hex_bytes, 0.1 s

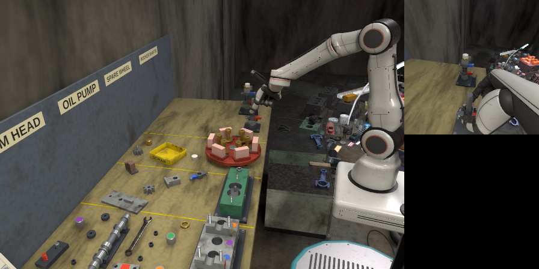R 240 622 1478, -45 87 20, 40 0 92, 21, tips 22 37 176, 22 96 178, 10 62 93, -14 59 82, -31 58 75. Camera 737, -2 46 89, 100 4 0

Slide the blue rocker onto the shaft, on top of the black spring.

86A7CB74B7F07FF81DABD7FF7B78018068478007F381983080180C82A7F58097E7
